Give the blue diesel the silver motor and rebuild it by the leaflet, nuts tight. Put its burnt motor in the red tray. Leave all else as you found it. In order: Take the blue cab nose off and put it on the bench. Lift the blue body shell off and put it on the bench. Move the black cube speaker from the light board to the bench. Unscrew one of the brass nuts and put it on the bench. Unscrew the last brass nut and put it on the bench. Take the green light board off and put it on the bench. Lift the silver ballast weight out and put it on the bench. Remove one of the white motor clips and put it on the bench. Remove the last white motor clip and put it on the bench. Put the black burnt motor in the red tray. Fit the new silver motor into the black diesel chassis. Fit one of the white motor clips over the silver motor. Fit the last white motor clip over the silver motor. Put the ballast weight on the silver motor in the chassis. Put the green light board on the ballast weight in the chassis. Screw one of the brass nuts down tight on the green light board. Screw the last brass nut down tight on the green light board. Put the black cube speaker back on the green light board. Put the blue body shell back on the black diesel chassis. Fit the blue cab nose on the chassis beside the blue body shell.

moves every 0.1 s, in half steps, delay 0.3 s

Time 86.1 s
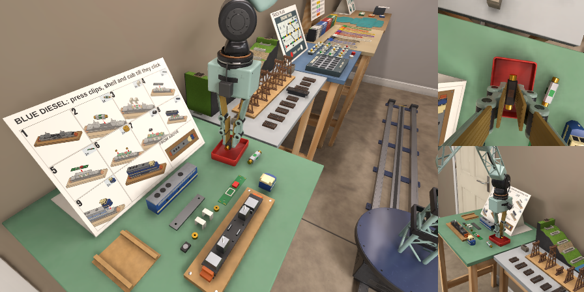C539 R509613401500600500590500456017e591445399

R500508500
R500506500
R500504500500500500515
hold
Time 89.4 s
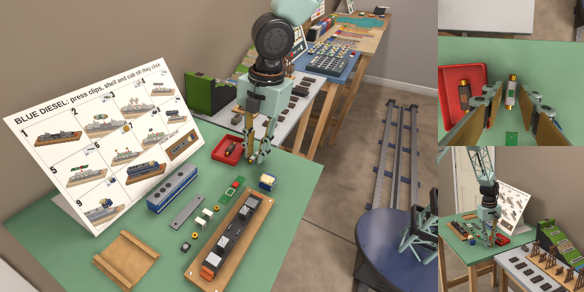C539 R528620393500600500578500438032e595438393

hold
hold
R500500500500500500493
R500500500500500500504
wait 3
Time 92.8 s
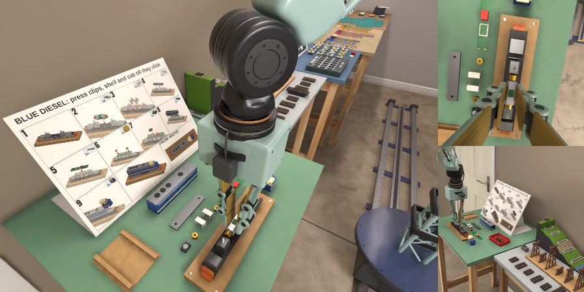C539 R508609324501600500584500445017e595449351

R500502500
hold
hold
R500502500500500500515
hold
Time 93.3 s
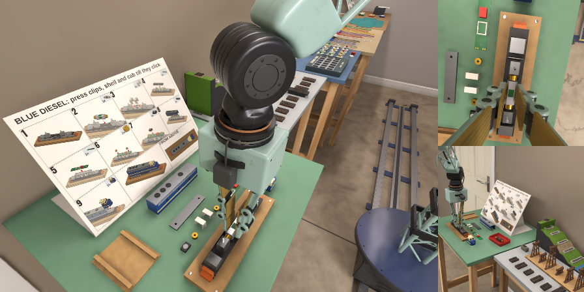C539 R507612324500600500584500445017e594451351

hold
hold
hold
hold
R500490502500500500504
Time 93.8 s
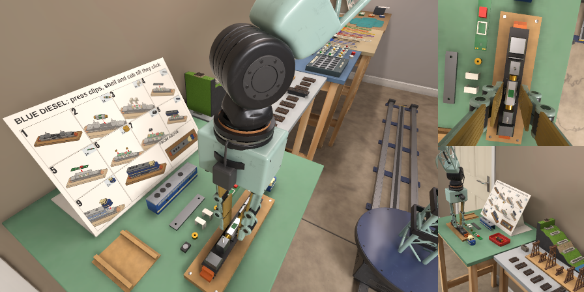C539 R507612324500600500584500445032e594452351

R498470502
R478462510
R447470520
R425496530
R422520534
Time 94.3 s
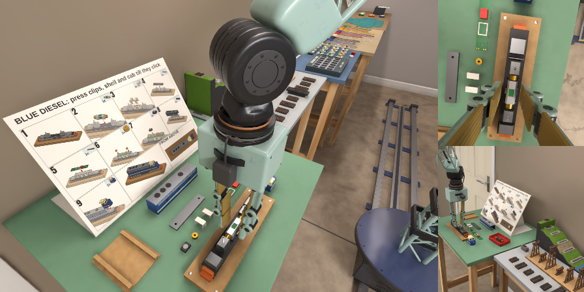C539 R507611325500600500584500445036e595450351

R437538529
R458544518
R480532508
R491516502
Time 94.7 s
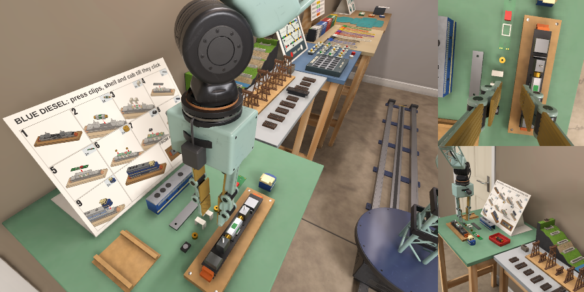C539 R494607330501600500584499446036e590459355

hold
hold
hold
R500518500
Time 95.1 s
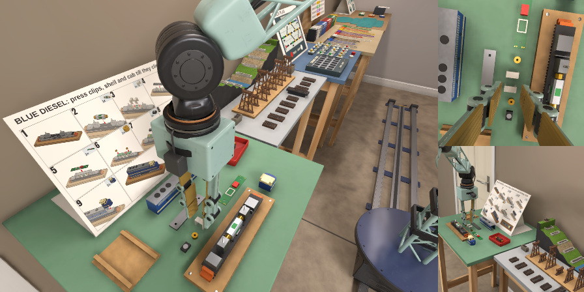C539 R488613332501600500584499445036e586468357

R500536502
R500534502
R500512500
hold
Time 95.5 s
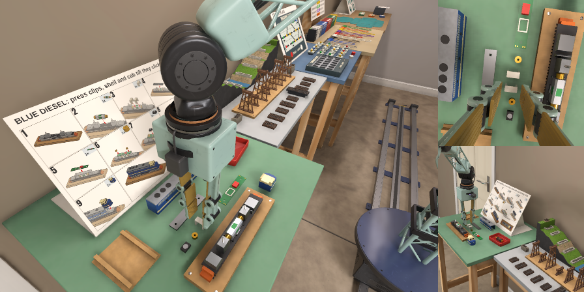C539 R488614332500600500584500445036e586468357

R500502500500500500481
hold
R500500500
hold
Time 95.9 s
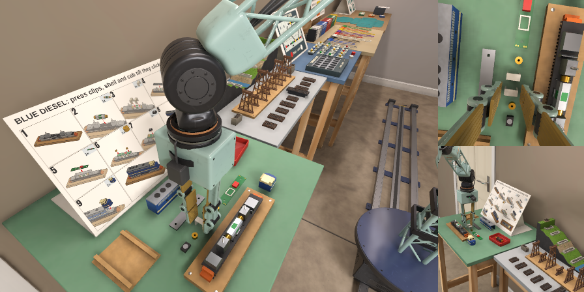C539 R488618333500600500584500445036e585470357

hold
hold
R505482497500500500492
R514460491
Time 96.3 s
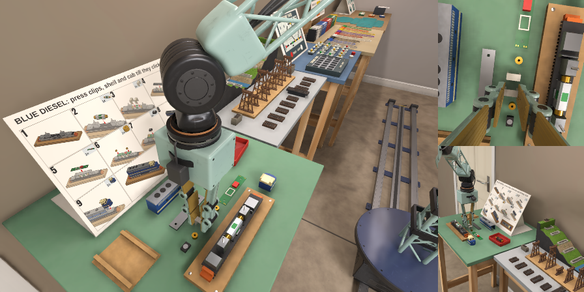C539 R488619333500600500584500445024e585470357

R532440480
R547438470
R558444462
R561456459
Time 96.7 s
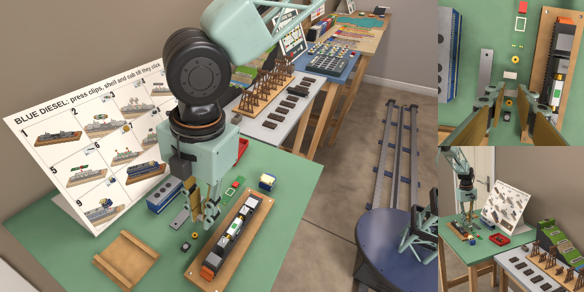C539 R490613331500600500584500445024e586466356

R549484467
R533508478
R514516491
hold
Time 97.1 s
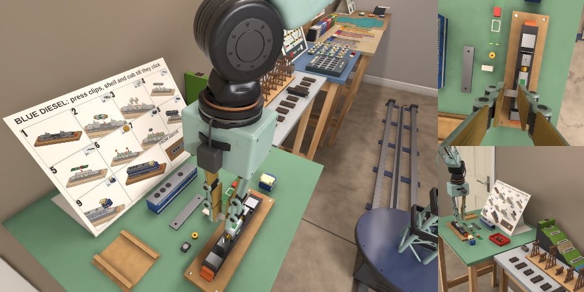C539 R503603323498600500584501445024e595450352

R500500500
hold
hold
hold
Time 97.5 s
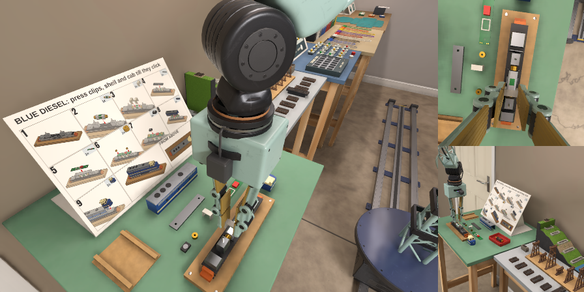C539 R505605321500600500584500445024e596450350

R500514500
R500528502
R500532502
R500522500
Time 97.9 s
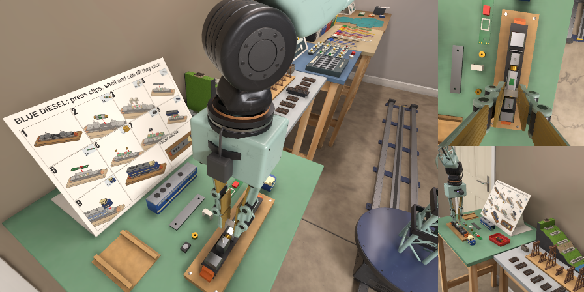C539 R506605321500600500584500445024e596449350

R500514498500500502500
R500510500
hold
hold
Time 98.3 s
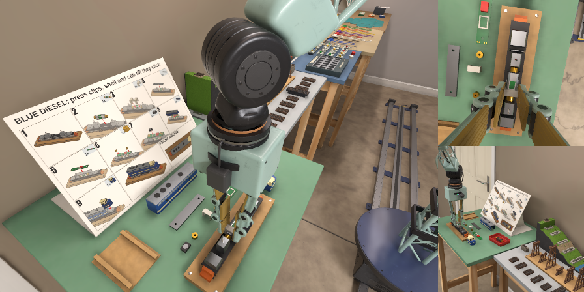C539 R505610321500600500584500445024e594453350

R500506500
R500512500
R500514500
R500516502
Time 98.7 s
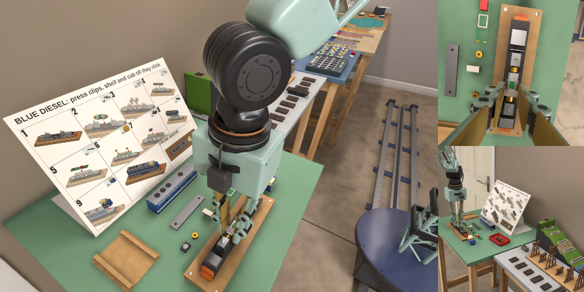C539 R506611321500600500584500445024e594453350

R500518502
hold
hold
R500510500
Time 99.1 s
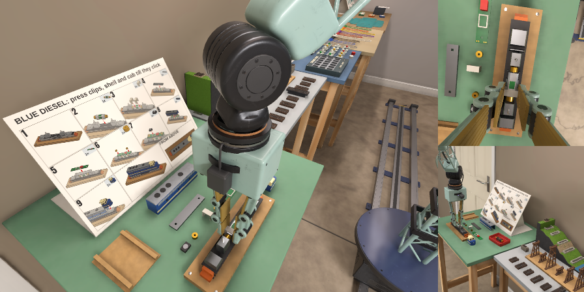C539 R506611321500600500584500446024e594453349

R500504500
R500500500
R500498502
R500500502
R500502502
hold
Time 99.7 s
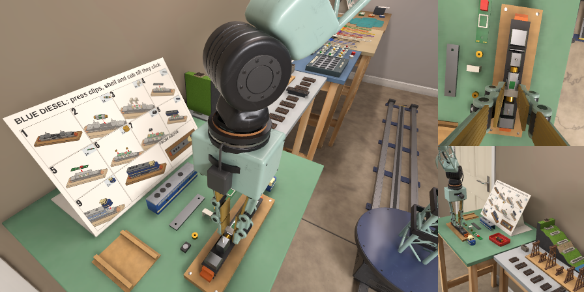C539 R506611321500600500584500446024e594453349

hold
R500502500500500500513
hold
hold
hold
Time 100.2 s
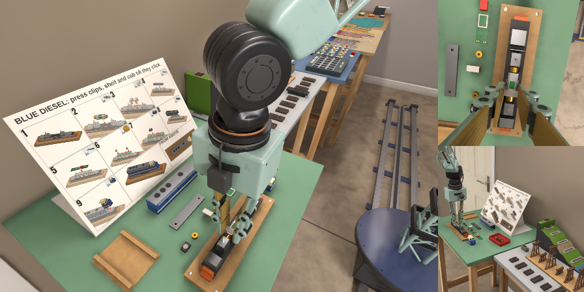C539 R506611321500600500584500446024e594453350

hold
hold
R500488502
R499466504
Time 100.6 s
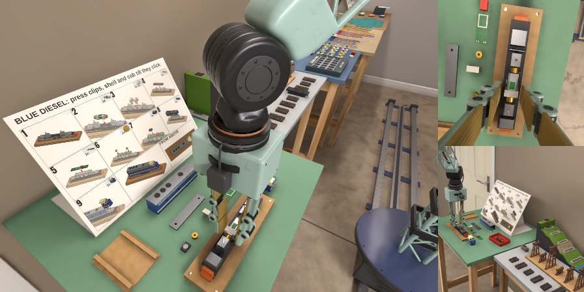C539 R506611322500600500584500445037e594453350

R486456520
R465466546
R449496565
R447526571
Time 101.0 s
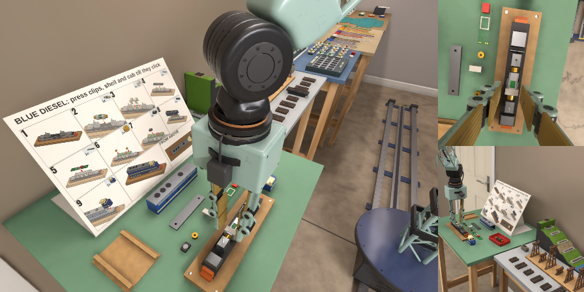C539 R505608322500600500584500446037e595451350

R456544557
R470550537
R486536518
R495518507
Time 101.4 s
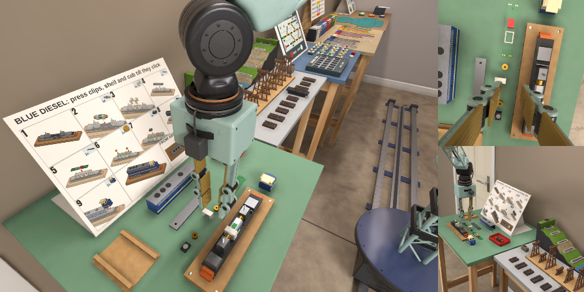C539 R495607335501600499584499446037e591455358

hold
hold
hold
R500518500
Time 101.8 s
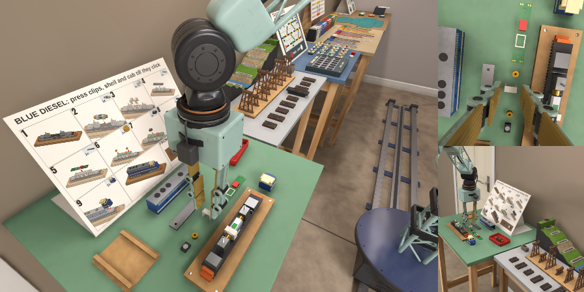C539 R492613339501600499584499446037e587462361

R500534500
R498534500
R498514500
R500500500502500502500
